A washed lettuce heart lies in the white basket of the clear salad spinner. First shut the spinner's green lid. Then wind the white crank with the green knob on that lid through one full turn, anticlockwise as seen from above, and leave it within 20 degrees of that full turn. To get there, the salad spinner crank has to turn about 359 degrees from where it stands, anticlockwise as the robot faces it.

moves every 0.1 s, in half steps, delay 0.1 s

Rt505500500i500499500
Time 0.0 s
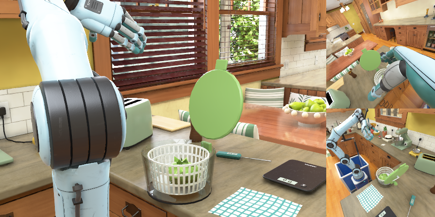C513 R472500482512562577598506479114t518487647i525624648m505625649r485625645l467623622e474525359

Rt520508501i501501500
Rt520521502i501484504
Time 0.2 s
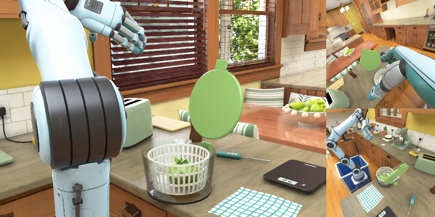C513 R472500482512562577598506479114t521488647i525623649m505625649r485625645l467623622e474525359

Rt515538503i502482504
Rt510540499i503482503
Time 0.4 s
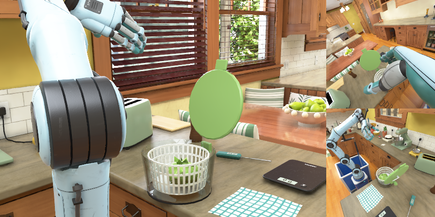C513 R472500482513562577598506479091t538509650i526610652m505625649r485625645l467623622e474525359

Rt507542493i502482502
Rt506541487i500482500
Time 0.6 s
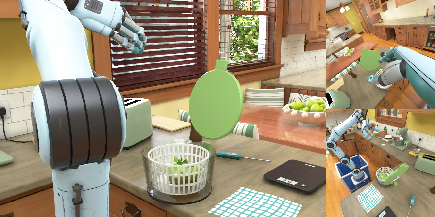C513 R472500482512562577598506479058t544537648i528601653m505625649r485625645l467623622e474525359

Rt503539482i499482499
Rt500535477i498483498
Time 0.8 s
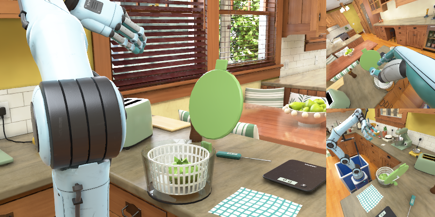C513 R472500482513562577598506479025t547563638i528587653m505625649r485625645l467623622e474525359

Rt497531474i498483497
Rt496524475i498483496
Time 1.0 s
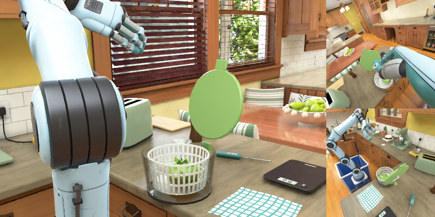C513 R472500482513562577598506479000t546584622i526576651m505625649r485625645l467623622e474525359

Rt496514482i499483495
Rt501506488i499485494
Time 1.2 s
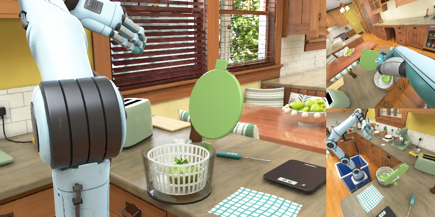C513 R472500482512562577598506479000t545597607i525565648m505625649r485625645l467622623e474525359

Rt510503490i499489495
Rt511503492i499493496
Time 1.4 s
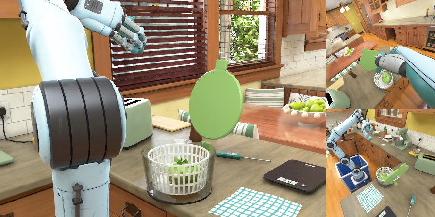C513 R472500482513562577598506479000t549599601i525556644m505625649r485625645l467619624e474525359

Rt510503492i499495496
R510502507498498496500t508504492i500496497
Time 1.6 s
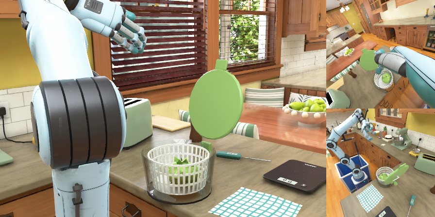C513 R472500482513562577598506479000t556601596i524553642m505625649r485625645l467619624e474525359

R526504519494496491500i500497497
R550506537490494483500t503502496i500497497l499504498
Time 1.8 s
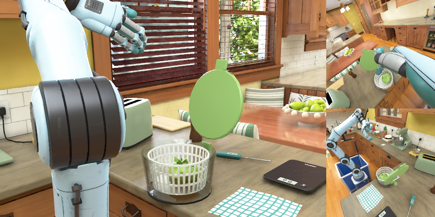C513 R474500483513563577598504480000t561603591i524551640m505625649r485625645l467619624e473525359

R571508552486492475500t501501497i500497496
R590510567484490468500t501501498i500498497
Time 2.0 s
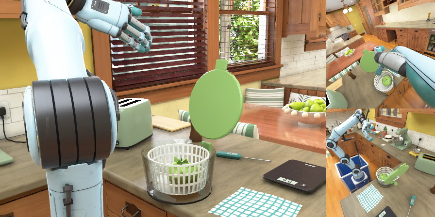C513 R479501487515565575598498482000t562604589i524548637m505625649r485625645l467622623e469524359

R603512576480488463500i500499498
R613514583480488460500t500500499
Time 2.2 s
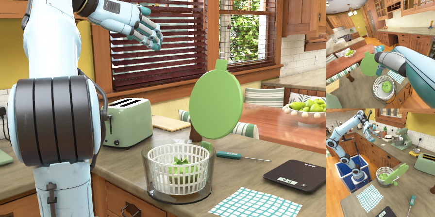C513 R485502491517567573598491485000t562604588i524547636m505625649r485625645l467623622e467524359

R616514586480488460500t500500499
R619514585478488459500
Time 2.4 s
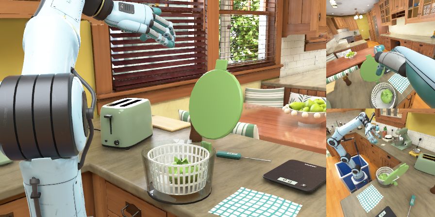C513 R496503499523570568597477491000t562604588i524547635m505625649r485625645l466623622e460523363

R619514585479488457500t500500499
R619514585479488457500t499500499
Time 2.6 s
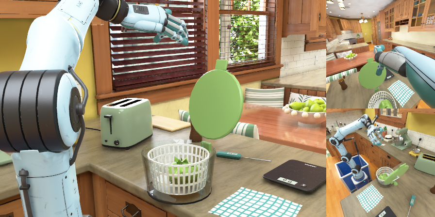C513 R503504504526571565595469496000t562604587i524547635m505625649r485625645l466623622e458522366

R619516588479486457500
R619516588479486457500
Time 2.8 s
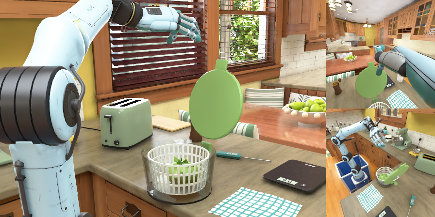C513 R516505513533572561590456503000t562604587i524547635m505625649r485625645l466623622e455521374

R617516587479486457500t499500499
R617518587480486456500
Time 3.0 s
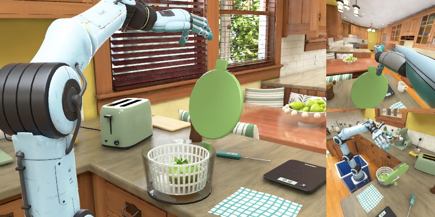C513 R525507520539572558584447510000t561605586i524547635m505625649r485625645l466623622e455520380

R617520587480486456500
R616524586478486456500t501500501
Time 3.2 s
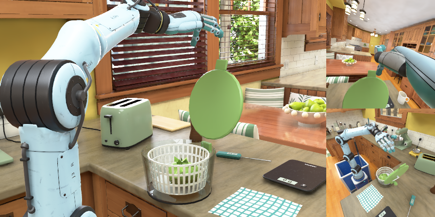C513 R533508525543571556579440515000t561605586i524547635m505625649r485625645l466623622e456520384

R614524584478486456500t502500501
R606524578479486457500
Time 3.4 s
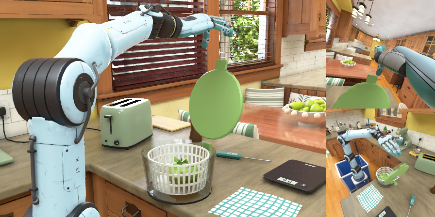C513 R544510533551569552568431525000t562604586i524547635m505625649r485625645l466623622e459520394

R597526571481486461500
R579522558485488467500
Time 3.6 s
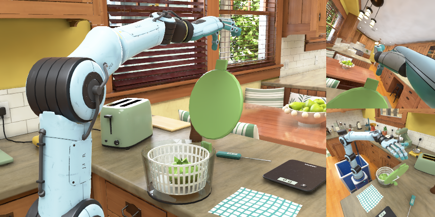C513 R551511538555567551561427530000t562604587i524547635m505625649r485625645l466623622e460520397

R561518545489492474500
R540512530493494482500
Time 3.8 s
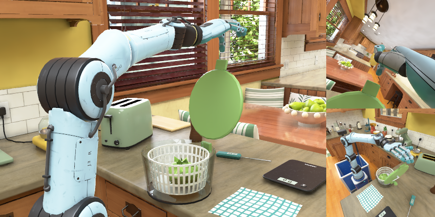C513 R558513542559564549554424536000t563604587i524547635m505625649r485625645l466623622e463521403

hold
R508502506499498494500
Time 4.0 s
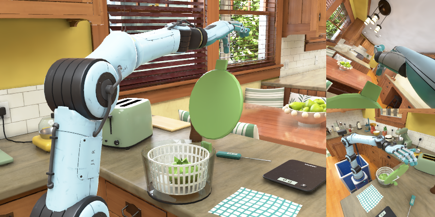C513 R561514544561563549550422538000t563604587i524547635m505625649r485625645l466623622e465521406

R503500502
hold
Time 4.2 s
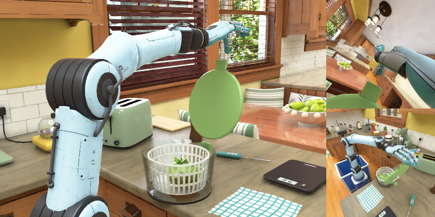C513 R561514545561562549548421539000t563604587i524547635m505625649r485625645l466623622e465522406

Rt499500500
hold
R500510500
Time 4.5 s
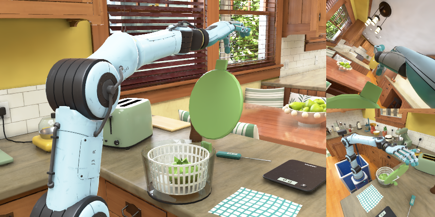C513 R562514545562562549548421538000t562604587i524547635m505625649r485625645l466623622e465522406

R499528502t499500499
R493546500500498500500
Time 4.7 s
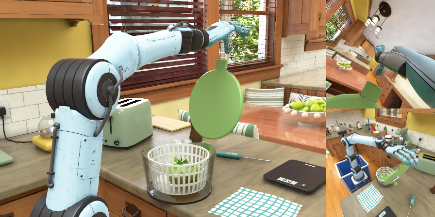C513 R562515545562562549548421538000t562604587i524547635m505625649r485625645l466623622e465522406

R485562494t499500499
R475556484500496500500
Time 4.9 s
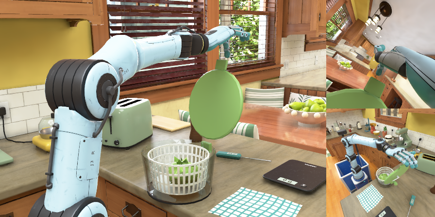C513 R561519545561562549548421539000t561605586i524547635m505625649r485625645l466623622e465522406

R467544478499496502500t501500501
R460524473t502500501
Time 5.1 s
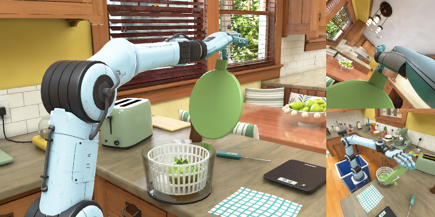C513 R558524543561561550547421539000t561604586i524547635m505625649r485625645l466623622e463522402

R458510469
R457498468499498502500i499498499
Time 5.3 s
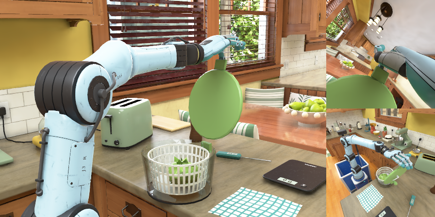C513 R555525541560562551547421539000t562604586i524549636m505625649r485625645l466623622e461522399

R457492468i499496499
R451488462499496502500i500495498
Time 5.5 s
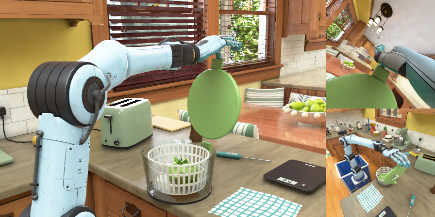C513 R551525538560562551548421540000t563604587i524548636m505625649r485625645l466623622e460522396

R442488454499494502500i500494497
R424490441499492502500
